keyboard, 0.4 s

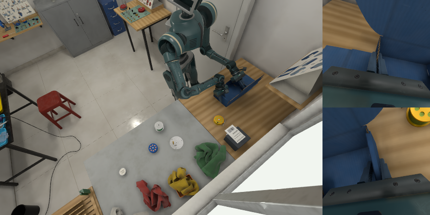R 382 1087 683, 25 90 -35, -84 2 -55, 21. L 570 1063 787, 49 54 -68, -82 1 -58, 2. Base. Camera 1116, -9 86 51, 99 11 0

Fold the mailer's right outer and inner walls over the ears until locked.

R> f6 l1 x5 L> x2
